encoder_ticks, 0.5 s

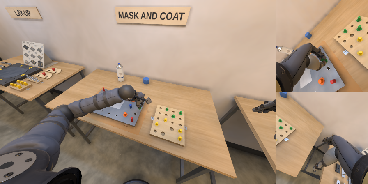R joints 94 86 -74 123 -101 76 -142, 460 -371 277, 0 0 -100, 100 0 0, 96, tips 15 -12 123, 21 106 124, 4 106 125, -13 107 122, -28 104 102. L joints 51 42 -56 118 37 -84 52, 527 141 111, 1 -1 -100, -99 16 -1, 4, tips 15 -37 124, 24 -54 125, 6 -57 125, -10 -40 59, -21 -39 54. Torso joints 735. Base. Head 18 41. Camera 130 25 595, 71 23 -66, 31 -95 0
3113,3030,1202,3445,894,2917,428,96,15,-12,123,21,106,124,4,106,125,-13,107,122,-28,104,102,2626,2526,1410,3388,2469,1097,2637,4,15,-37,124,24,-54,125,6,-57,125,-10,-40,59,-21,-39,54,735,0,0,2048,2251,2518

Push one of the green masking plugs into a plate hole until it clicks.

3113,3031,1202,3446,893,2917,428,96,15,-12,123,21,106,124,4,106,125,-13,107,122,-28,104,102,2553,2575,1402,3395,2415,1147,2676,0,16,-46,121,23,-49,123,6,-51,122,-10,-41,56,-21,-40,52,736,0,0,2048,2251,2518
